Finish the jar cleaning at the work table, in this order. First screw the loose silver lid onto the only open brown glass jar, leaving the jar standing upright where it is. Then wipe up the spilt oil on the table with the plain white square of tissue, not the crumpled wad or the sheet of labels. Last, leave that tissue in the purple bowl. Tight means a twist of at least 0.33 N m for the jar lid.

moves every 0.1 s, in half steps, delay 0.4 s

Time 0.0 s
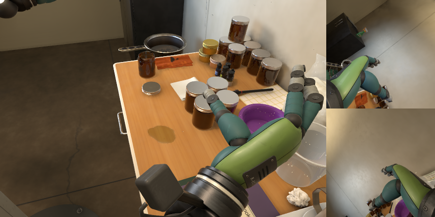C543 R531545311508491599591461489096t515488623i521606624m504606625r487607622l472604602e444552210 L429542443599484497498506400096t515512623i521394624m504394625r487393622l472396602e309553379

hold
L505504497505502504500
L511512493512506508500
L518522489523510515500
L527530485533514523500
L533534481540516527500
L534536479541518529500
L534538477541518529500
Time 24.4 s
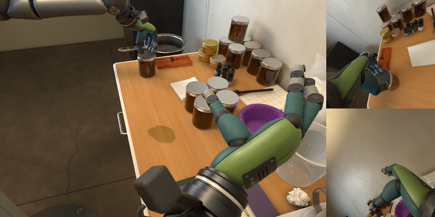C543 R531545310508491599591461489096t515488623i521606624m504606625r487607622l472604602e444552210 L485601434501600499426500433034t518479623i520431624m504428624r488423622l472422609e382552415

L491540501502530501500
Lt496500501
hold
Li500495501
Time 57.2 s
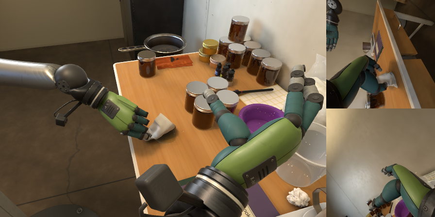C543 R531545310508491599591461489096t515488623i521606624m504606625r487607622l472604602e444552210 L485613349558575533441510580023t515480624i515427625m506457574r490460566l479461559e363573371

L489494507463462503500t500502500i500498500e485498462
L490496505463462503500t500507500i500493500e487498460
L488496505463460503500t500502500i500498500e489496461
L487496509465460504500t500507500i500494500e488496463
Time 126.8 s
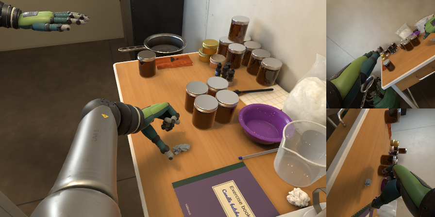C543 R508611343571569486519501598072t515487623i515605624m506544575r491540566l479539559e481545247 L420584414548587512416550479030t556396574i526357597m504347602r482356597l461380588e298523407

hold
hold
hold
hold
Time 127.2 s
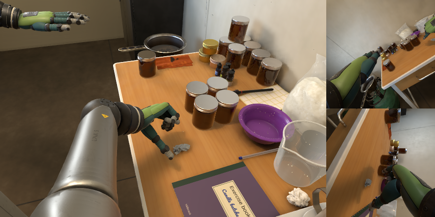C543 R508611343571569486519501598072t515487623i515605624m506544575r491540566l479539559e481545247 L420584414548587512416550479030t556396574i526357597m504347602r482356597l461380588e298523407

hold
hold
R502498501499496510500t500505502i500488502
R504498499499490518500t500511502i500483499
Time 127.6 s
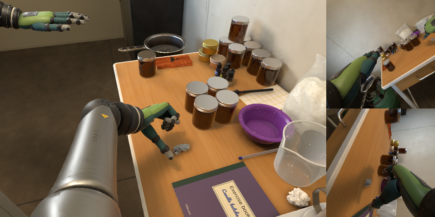C543 R508611343571569486519501598072t515487623i515605624m506544575r491540566l479539559e481545247 L420584414548587512416550479030t556396574i526357597m504347602r482356597l461380588e298523407

R506500500499486523500t500511501i500484495
R506500500499486525500t500512500i500488488
R508500500498486527500t500508500i501488485
R508500500500484527500i501490489
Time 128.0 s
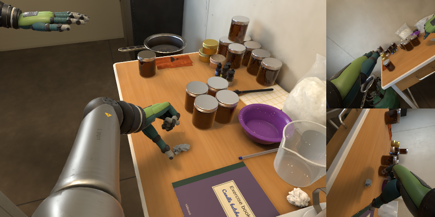C543 R508611343568572487517502599067t515490624i515599625m506544575r491540566l479539559e482544247 L420584414548587512416550479030t556396574i526357597m504347602r482356597l461380588e298523407

R508500500500484527500t500501497i501497494
R508500500498486527500t500505493i500498499
R508500500498486527500t501511485e535444515
R506500500499486529500t501511484i500498500
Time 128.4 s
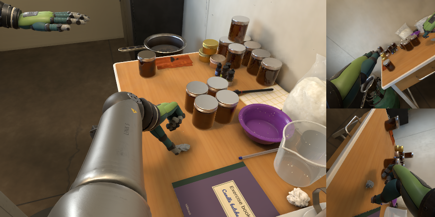C543 R509612344555584493505505600042t515504625i516578611m506544575r491540566l479539559e487537245 L420584414548587512416550479030t556396574i526357597m504347602r482356597l461380588e298522407

R508500500499484529500t500509488
R508500500498484527500t499502503i501494498m500500499l500500499
R509500499499488523500t499497502i500500499m500499500l500500501e529440542
R509500499498492520500t500503498i500499500m500499500l500500501e516466530
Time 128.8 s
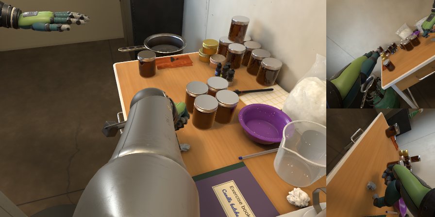C543 R510612344537593497492506599032t516513615i516575608m506544575r491540566l479539559e493527246 L420584414548587512416550479030t556396574i526357597m504347602r482356597l461380588e298522407

R508500500498492520500t501512492i501494498m500500498r499500498l500500499e503494518
R507500504499488523500t502519491i503486495m500500497r500500497l501500497e493524502
R505504504499486523500t500498499i499503501m500501500r500500501l501500500
R504512501500490519500m500500502r500500502l500500501
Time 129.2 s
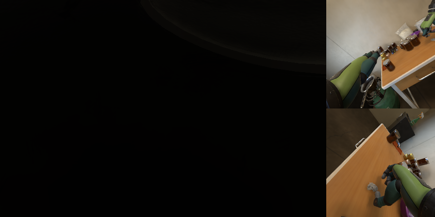C543 R511613344520598500481504598027t516516611i517572607m506543574r491540566l479539559e501513254 L420584414548587512416550479030t556396574i526357597m504347602r482356597l461380588e298522407

R503518503500494513500
R503522503t500496501
R503522503i500501500
R502514501
